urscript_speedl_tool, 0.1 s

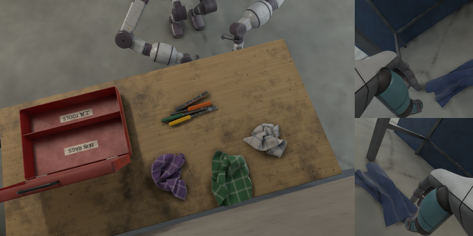R 99 1858 822, 6 99 -13, 56 -14 -81, 40, tips 21 28 153, 30 88 155, 6 88 154. L 347 1688 921, 0 100 -2, -27 2 96, 40, tips 22 -28 153, 30 -88 154, 6 -88 154. Base. Camera 2020, -3 96 29, 100 4 0

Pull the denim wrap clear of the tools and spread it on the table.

speedl(in_tool([0.005, -0.002, 0.054, 0.03, 0.00, 0.04]), a=5) # right
rq_move(170) # right
set_thumb([0.000, 0.000, 0.000]) # right
set_index([0.000, 0.000, 0.000]) # right
set_middle([0.000, 0.000, 0.000]) # right
speedl(in_tool([0.000, -0.021, 0.206, 0.07, 0.00, 0.06]), a=5) # left
rq_move(170) # left
set_thumb([0.000, 0.000, 0.000]) # left
set_index([0.000, 0.000, 0.000]) # left
set_middle([0.000, 0.000, 0.000]) # left
set_base([0.000, 0.000, 0.00])
